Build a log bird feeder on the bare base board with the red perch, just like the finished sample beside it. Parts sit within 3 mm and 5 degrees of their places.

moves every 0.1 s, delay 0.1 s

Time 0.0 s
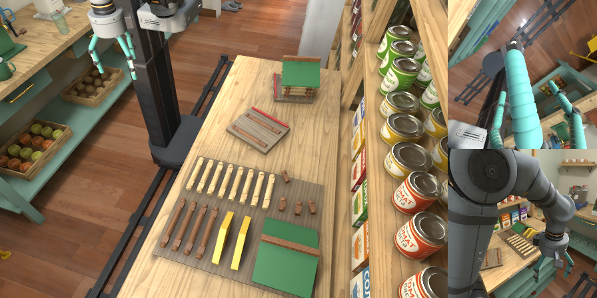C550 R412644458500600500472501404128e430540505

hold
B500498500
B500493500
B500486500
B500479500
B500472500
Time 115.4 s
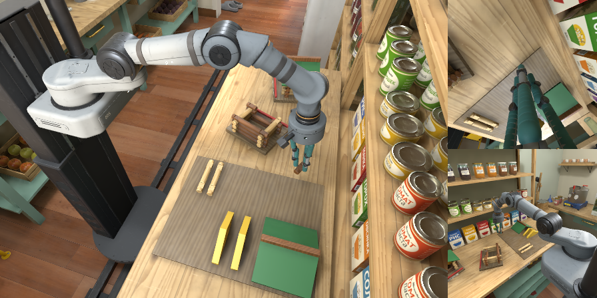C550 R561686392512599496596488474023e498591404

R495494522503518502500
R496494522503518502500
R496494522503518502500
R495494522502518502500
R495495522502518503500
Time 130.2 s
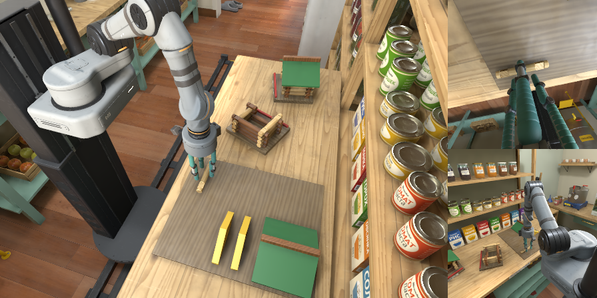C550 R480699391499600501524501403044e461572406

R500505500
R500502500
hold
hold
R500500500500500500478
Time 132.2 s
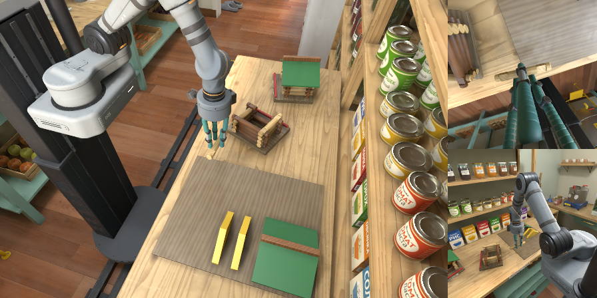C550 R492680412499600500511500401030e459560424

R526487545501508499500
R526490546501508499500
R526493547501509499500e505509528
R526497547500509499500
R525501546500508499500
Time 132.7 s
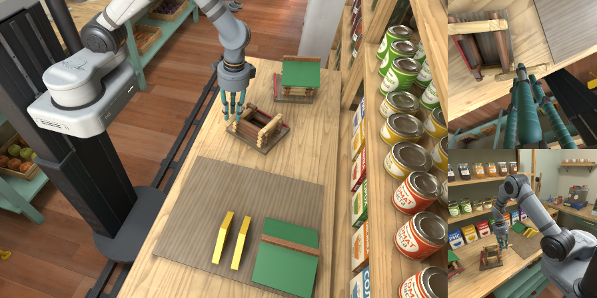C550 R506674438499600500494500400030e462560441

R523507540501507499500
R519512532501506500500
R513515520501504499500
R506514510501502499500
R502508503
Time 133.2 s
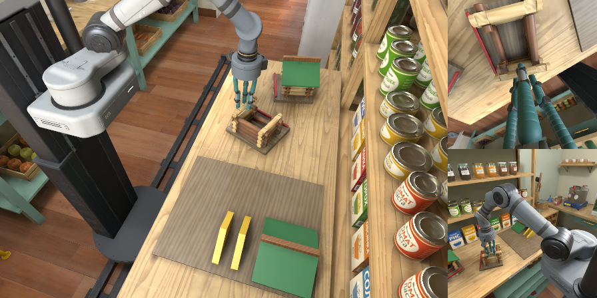C550 R515680455499600500483500401030e469569452

R501502500
hold
hold
R500504500
R499507500
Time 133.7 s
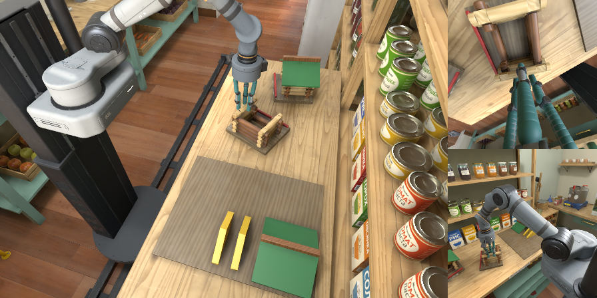C550 R516681456500600501483501402030e470570452

R500509499
R500508499
R500505500
hold
hold
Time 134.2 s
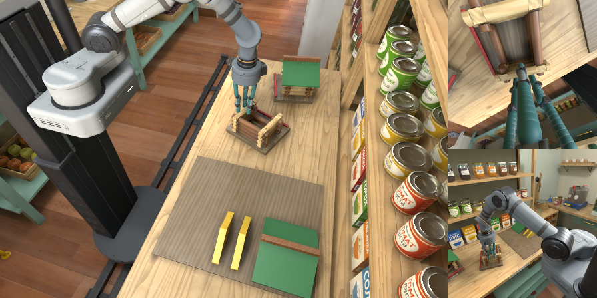C550 R516685456499600501483501402030e471572452

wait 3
R501501500
hold
hold
R500501500500500500510
R500501500500500500508
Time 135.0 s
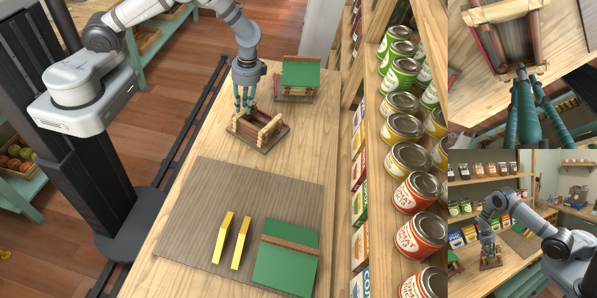C550 R516685456499600501483501402030e472572452

hold
hold
R500494500
R500486499
R499479491500499500500
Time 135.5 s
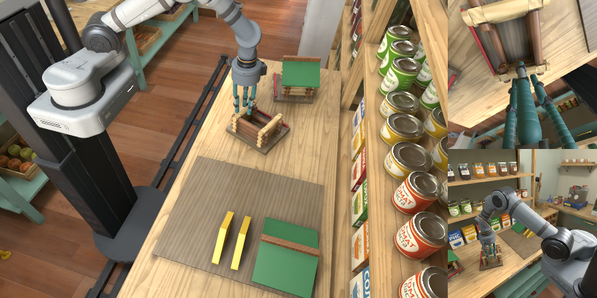C550 R516684456499600501483501402038e471572452

R497474479500498500500
R494476466500497500507
R492482457500496500500
R492488451500495501500
R492493449500495501500e495494472
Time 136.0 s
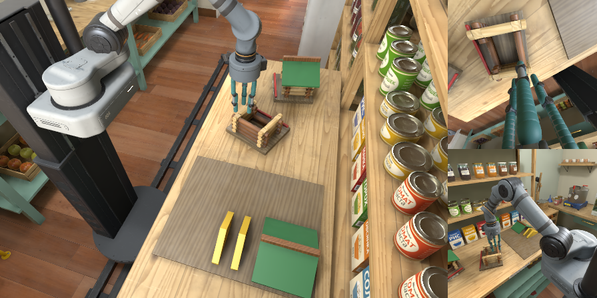C550 R513672442500600501487501401043e467562444

R492497449500495501500
R490499449499495501500
R491500449499495500500
R492501449499495500500
R492503449500495500500
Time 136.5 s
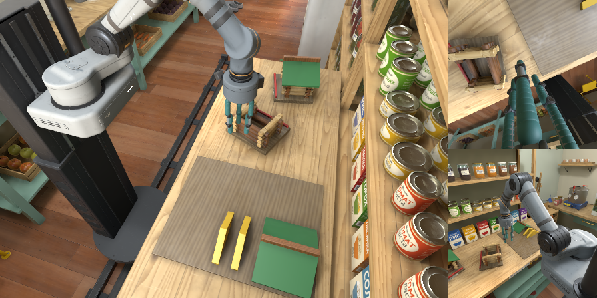C550 R509670414500600501497501400045e465559428

R491504449500495500500
R491505449499495500500
R492505449499495500500
R492506449500495500500
R492507449500495501500e501510467
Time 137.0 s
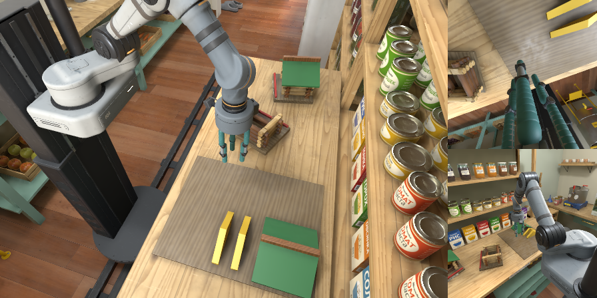C550 R505672385500600501507501400045e466561409

R492508449499494500500e501512467
R491509451499495500500e501513467
R491510450499495500500
R492512450500495500500
R493513453500495500500
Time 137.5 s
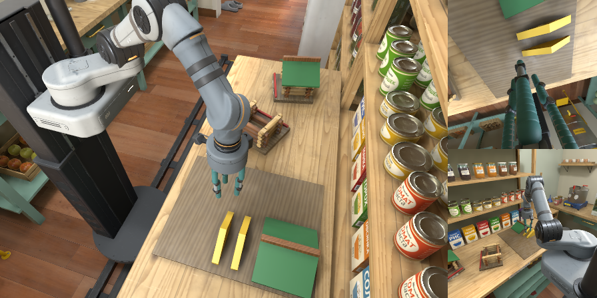C550 R500677357499600501518501402045e467567390

R493513460499496499500
R495512470499497499500
R497511482
R499508490
R500503496
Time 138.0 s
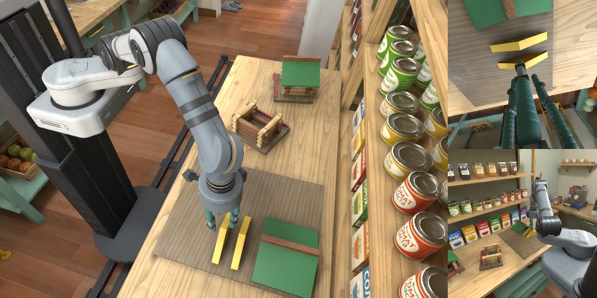C550 R497684338499600501524502403045e468575374

hold
hold
hold
R501504500
R500507500
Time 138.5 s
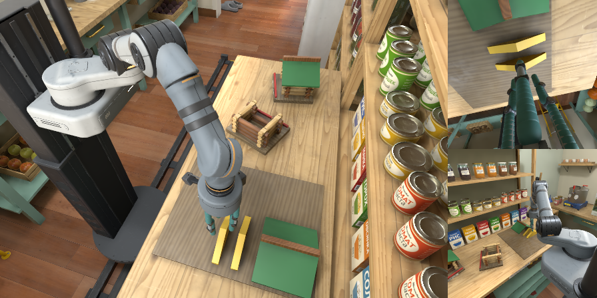C550 R497685337500600501524501403045e468576373

R500509500
R500511500
R500515500
R500518500
R500514500
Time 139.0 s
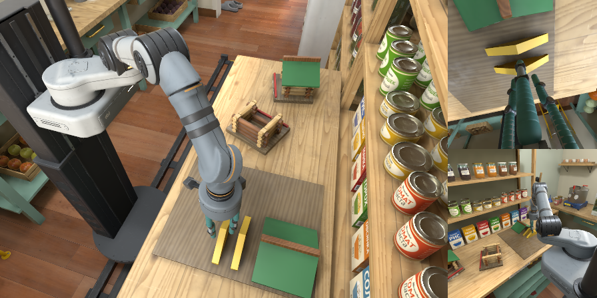C550 R497691337500600501524501403045e469579372

R500508500
R500503500
hold
hold
R500500500500499500478
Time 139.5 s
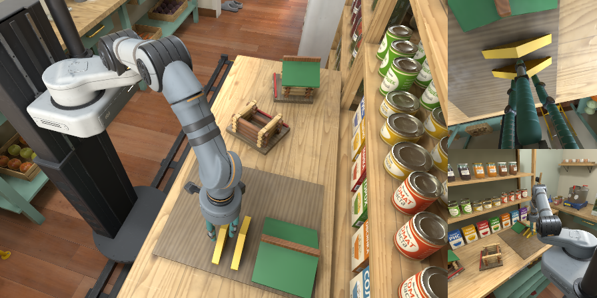C550 R497695337500600501524501403045e470582371

hold
hold
hold
hold
hold
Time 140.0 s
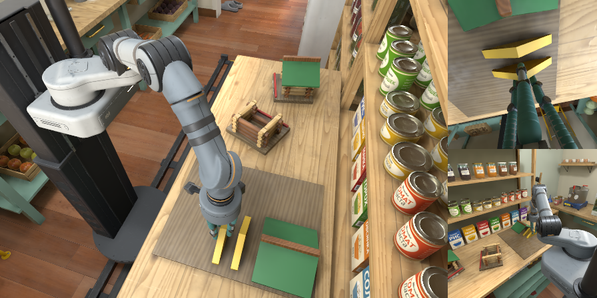C550 R497695337500600501525501403030e470582371

R501496503500499500492
R502490509500498500500
R504484519500494500500
R507480529500490500500
R510479539500487501500e501483534
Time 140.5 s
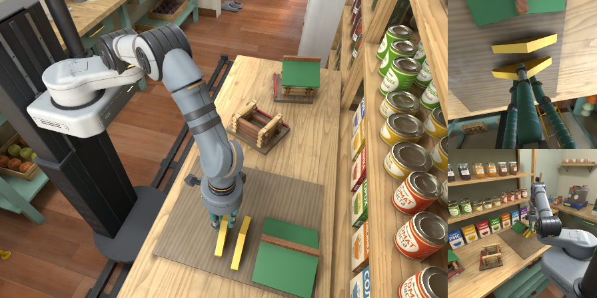C550 R498690343500600501532501405030e469578375

R511480544500486501500e501484537
R511481547500485500500e501481535
R512482548500484500500
R512484549501483501500
R512484550501483501500
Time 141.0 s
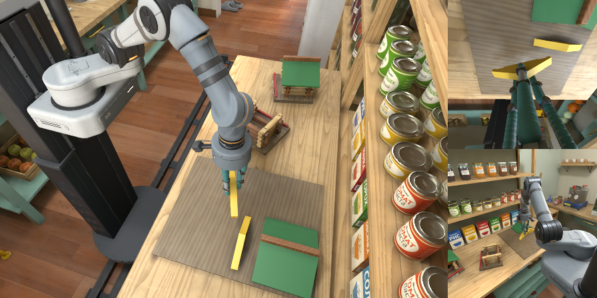C550 R504679368500600500557500418030e469568394

R512486549501484500500
R512486549501484500500
R512487549500484500500
R513488549500483500500
R512490550501483500500
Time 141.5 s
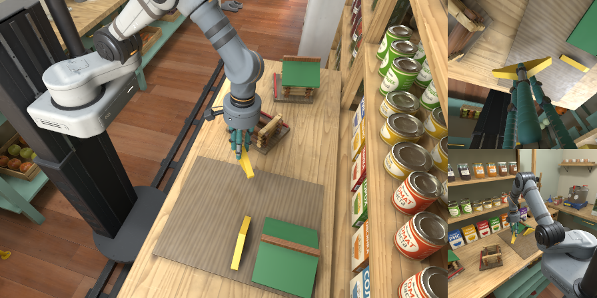C550 R511671396500600500580500440030e470560413

R512491550501483500500e499498531
R512492551501483500500
R513494551500484500500
R513498547500485500500
R511503542501486500500
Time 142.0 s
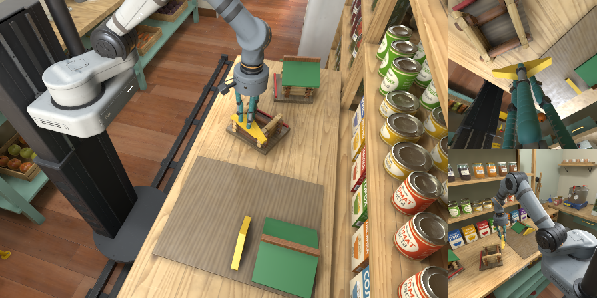C550 R517667424499600500595501469030e470559431

R508507531501489500500
R504510519501494500500
R502509508501497499500
R501505502
hold
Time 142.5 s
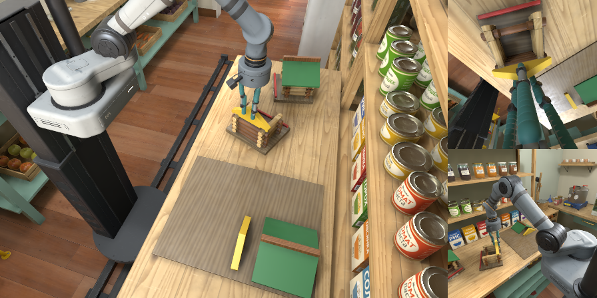C550 R520671436499600501599501483030e473562438

hold
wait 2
R501503500
R501506500
R500508500
R500508500
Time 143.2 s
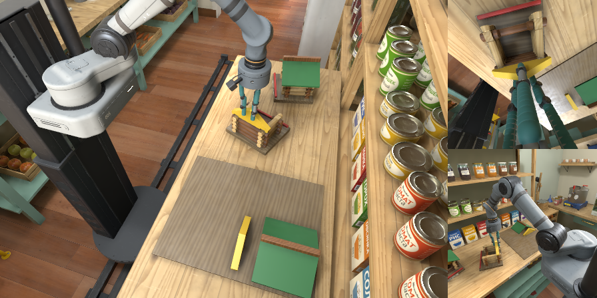C550 R520673436499600501599501483030e474563438

R500505500
hold
hold
R499500500500500500510
R500500500500500500509
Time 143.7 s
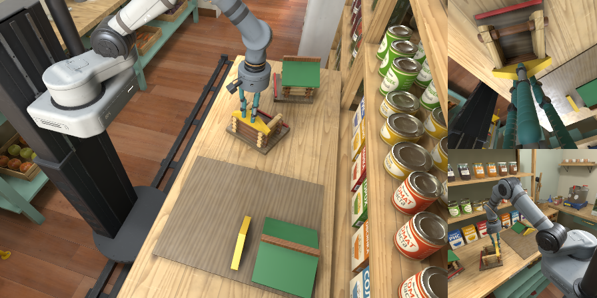C550 R520675436500600501599501483030e475564438

hold
hold
R500498500
R500491500
R499482498500501500500
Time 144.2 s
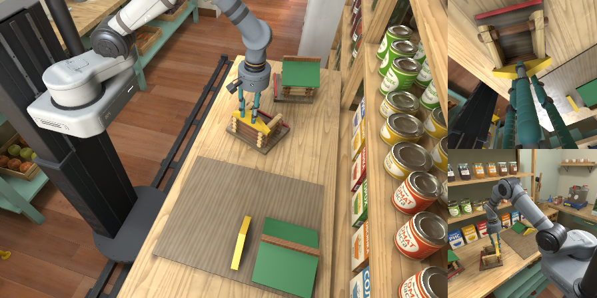C550 R520675436500600501599501483039e475564438

R498474489500504500500
R497472478500507500506
R496478465500511501500
R495487454500514501500e496496476
R495496449500516500500e498502474
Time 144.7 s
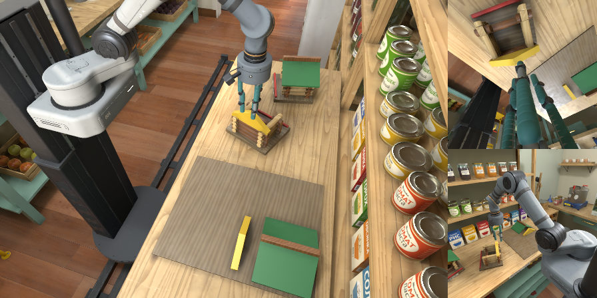C550 R519662427500600501596500472042e470557433

R495501450500516500500e499502473
R494504449499516500500
R495506450499516501500
R495508450500516501500
R495509451500516500500
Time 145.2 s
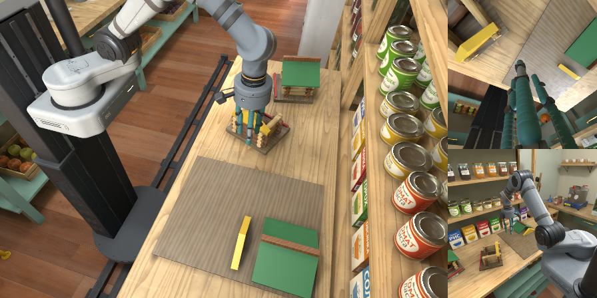C550 R517663398499600501583501444045e470558417

R494510450499516500500
R495511450499516499500
R495513451500516499500
R495513451500515500500
R495514452499515500500
